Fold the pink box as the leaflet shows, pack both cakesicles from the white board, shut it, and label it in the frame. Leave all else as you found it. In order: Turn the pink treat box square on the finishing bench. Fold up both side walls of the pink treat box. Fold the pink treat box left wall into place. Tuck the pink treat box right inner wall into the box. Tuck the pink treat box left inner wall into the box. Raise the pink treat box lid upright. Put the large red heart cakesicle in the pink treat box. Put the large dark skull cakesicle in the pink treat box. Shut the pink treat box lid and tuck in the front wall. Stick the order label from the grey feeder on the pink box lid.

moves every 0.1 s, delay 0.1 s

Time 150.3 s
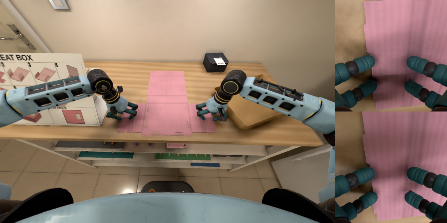C553 R547618331486599500401486500036t519473611i519526610m481526610r481473611e612559281 L449618331513599500599487500036t519525610i519473611m481473611r481526610e385552280 E500554

R494487498 L505487498
R493487499r500501499 L507486499i500502498m500502498
R491487499t500502498r500502498 L509487499i500503497
R488488499 L512488499m500503497
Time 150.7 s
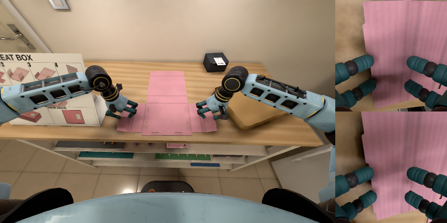C553 R546614331486599500401486500037t519472612i519526610m481526610r481473612e612558282 L450614331513599500599487500037t519525610i519472612m481472612r481526610e386549280 E500554

R486489499t500503497 L513489499i500504496
R485491499r500503497 L515491499m500504496
R485492499t501504496 L515493499i500505495
R491493499500500502500 L509494499500500498500
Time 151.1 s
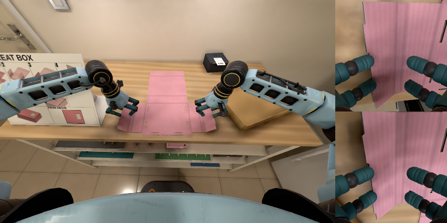C553 R543609331487599500401487500036t519474610i519526610m481526610r481474610e610557284 L453609331513599500599487500036t519525610i519474611m481474610r481526610e387548283 E500554

R500494499500500503500r500502498 L499494499500500497500m500502498
R512501499500500503500r500501499 L488500499500500496500
R520508499500500503500t499499502r500499501 L480507499500500496500i500499502m500499501
R520516498500500503500t499498502 L480516498500500497500i500498502m500498502
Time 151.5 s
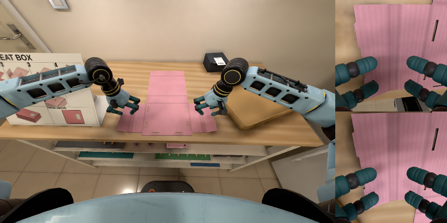C553 R545609331484599500401484500034t519476608i519526610m481526610r481476608e612557281 L451609331517599500599483500033t519525610i519477608m481476608r481526610e385549279 E500554

R515520498500500503500 L485521499500500498500i500498502
R508522499500500501500r500499501 L491523499
R503521500501500499500 L498521500500500501500i500499501
R496516500501501494500e493503509 L504516499500500506500
